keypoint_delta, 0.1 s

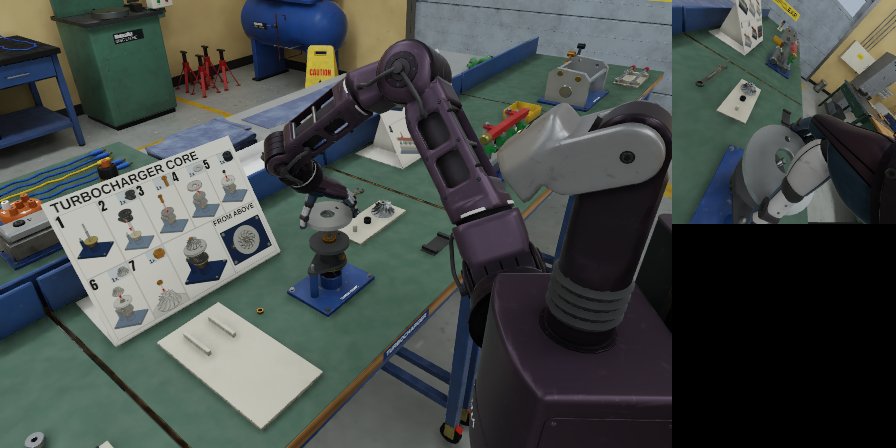R -36 535 865, -4 100 7, 84 0 55, 81, tips 13 -15 101, 18 95 101, 3 92 105, -10 90 102, -24 87 86. Base. Camera 716, -2 54 84, 100 3 0

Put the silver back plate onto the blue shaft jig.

R500525500503499503496499498t496511502i500490503m501489502r501494501l500501500 B500500500
